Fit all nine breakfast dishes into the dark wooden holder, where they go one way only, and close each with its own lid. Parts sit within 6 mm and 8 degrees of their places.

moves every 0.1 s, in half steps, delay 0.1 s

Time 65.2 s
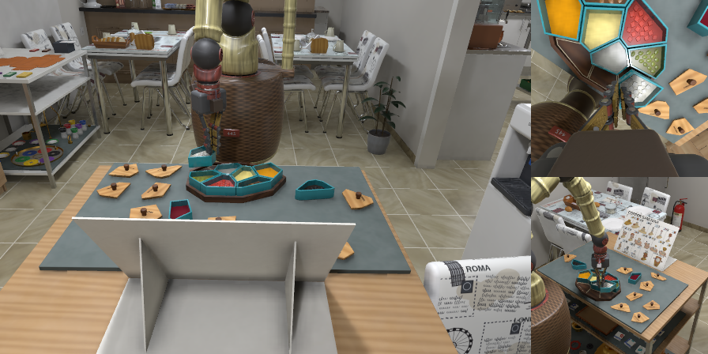C529 R459622515500600500425500434003e465460562

hold
hold
R499500503
R499506503
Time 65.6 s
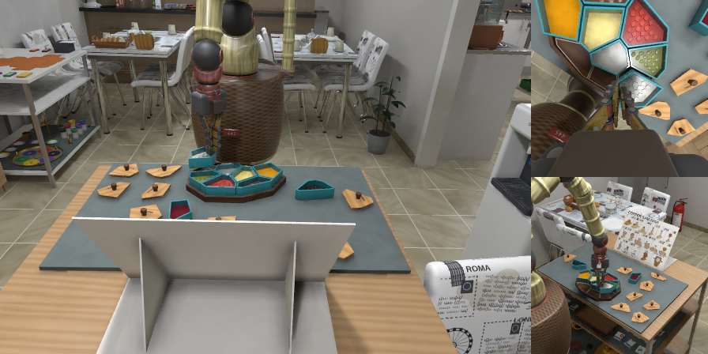C529 R459623516500600500425500434003e465460562

R499516503
R501522502
R502528499
R502530499
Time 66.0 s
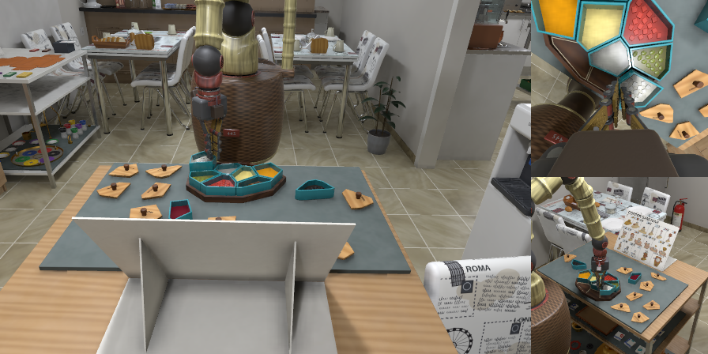C529 R459627516500600500425500434003e465462559

R501524502
R499516503
R499508503
R499504503
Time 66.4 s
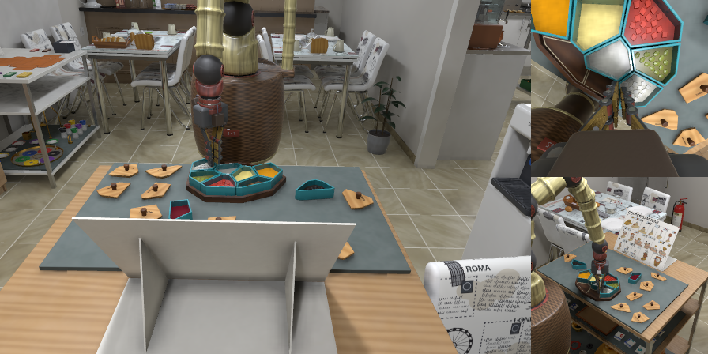C529 R460633515500600500425500434003e464467555

hold
hold
R498500501499500498510
R498500501500500500509
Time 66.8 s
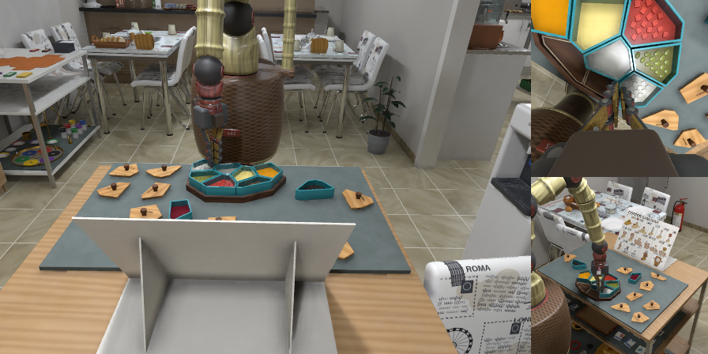C529 R460633515500600500425500434003e465467554

R498500501500500500500
hold
hold
hold
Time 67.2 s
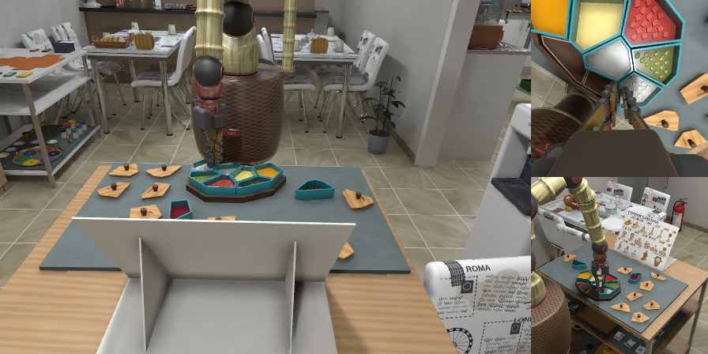C529 R460634515500600500425500434009e464467554

hold
hold
R499492503
R499484503
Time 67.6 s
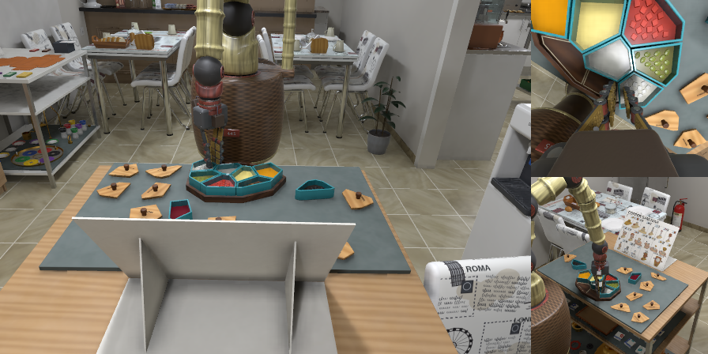C529 R460634515500600500425500434015e464467554

R498476501
R498470501
R497470497500496500500
R493476485500490500500
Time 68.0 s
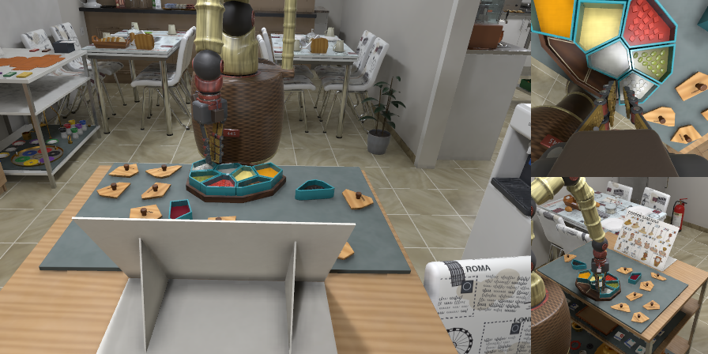C529 R460630515500600500425500434015e465464557

R488484468500480500500
R482494451500470500500
R477498434500458500500
R472498418500448500500
